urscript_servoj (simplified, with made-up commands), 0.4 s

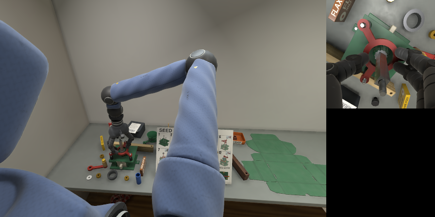R joints 109 7 -110 109 -67 12 65, 621 132 128, -1 1 -100, -60 80 1, 46, tips 0 -33 176, 15 36 178, -15 36 178. Torso joints 685. Base. Camera 10 -239 798, 84 16 -51, 19 -98 -1
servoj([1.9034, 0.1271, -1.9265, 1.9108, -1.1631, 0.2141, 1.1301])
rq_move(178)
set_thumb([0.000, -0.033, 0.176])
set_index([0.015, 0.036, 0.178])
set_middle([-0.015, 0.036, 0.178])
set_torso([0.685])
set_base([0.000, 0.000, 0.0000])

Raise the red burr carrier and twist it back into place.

servoj([1.8965, 0.1253, -1.9305, 1.9085, -1.1605, 0.2076, 1.1231])
rq_move(203)
set_thumb([0.000, 0.007, 0.158])
set_index([0.015, 0.002, 0.166])
set_middle([-0.015, 0.003, 0.167])
set_base([0.000, 0.000, -0.0001])
